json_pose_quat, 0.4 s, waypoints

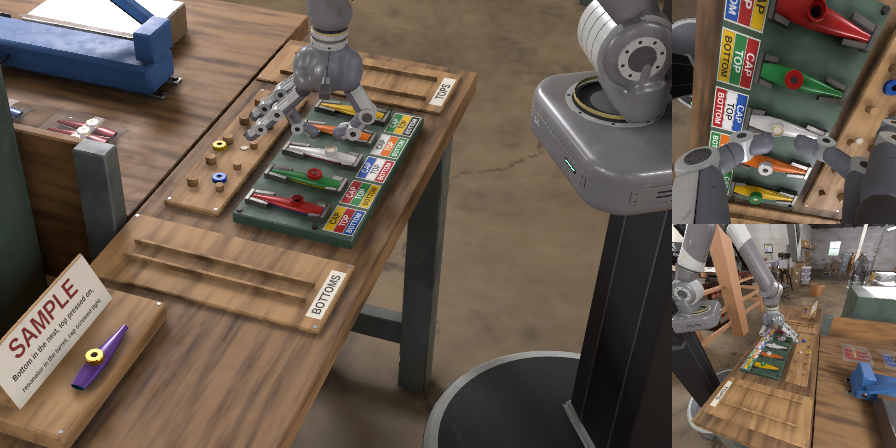R 458 -225 51, 3 -1 -100, 94 -33 3, 24, tips 0 -24 158, 30 123 159, 0 23 160, -30 125 157. Base. Camera 790 1213 976, -19 -78 -60, -97 23 1
{"arm": {"position": [0.458, -0.225, 0.051], "rotation": [0.011, 0.816, 0.578, 0.009], "gripper": 0.024, "thumb": [0.000, -0.024, 0.158], "index": [0.030, 0.123, 0.159], "middle": [0.000, 0.023, 0.160], "ring": [-0.030, 0.125, 0.157]}, "base": [0.000, 0.000, 0.000]}

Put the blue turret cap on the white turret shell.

{"arm": {"position": [0.613, -0.220, 0.050], "rotation": [0.062, 0.847, 0.527, 0.036], "gripper": 0.026, "thumb": [0.000, -0.025, 0.158], "index": [0.030, 0.125, 0.157], "middle": [0.000, 0.024, 0.160], "ring": [-0.030, 0.124, 0.157]}}
